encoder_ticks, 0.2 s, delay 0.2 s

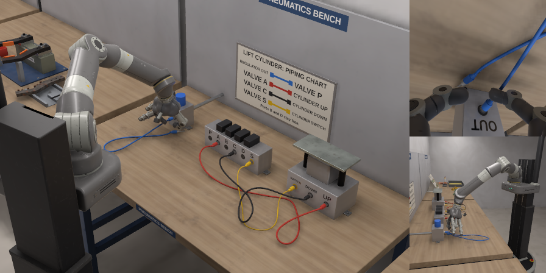R joints -39 75 -42 75 -90 -43 62, 781 197 49, 33 14 -93, -13 99 10, 30, tips 0 -26 158, 30 125 157, 0 27 163, -30 125 157. Torso joints 876. Base. Camera -959 -1121 1401, 70 46 -54, 55 -84 0
1600,2901,1565,2903,1021,1559,2750,30,0,-26,158,30,125,157,0,27,163,-30,125,157,876,0,0,2048

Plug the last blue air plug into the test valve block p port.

1616,2888,1579,2902,1027,1537,2675,28,0,-26,158,30,125,157,0,24,160,-30,125,157,877,0,0,2048
